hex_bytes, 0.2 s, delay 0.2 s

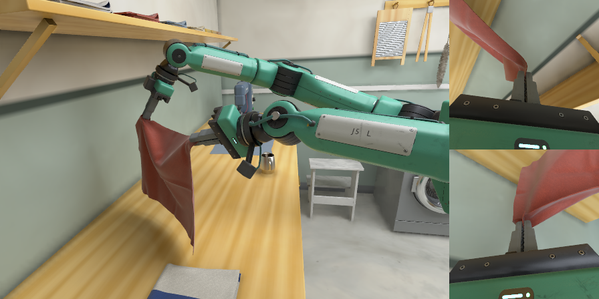R -253 168 833, -55 84 1, 39 26 -88, 2. L -73 179 580, -86 24 46, -42 -84 -34, 2. Camera 522, -2 34 94, 100 5 0

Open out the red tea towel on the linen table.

800800800800800800FFF801805808800800800FFE
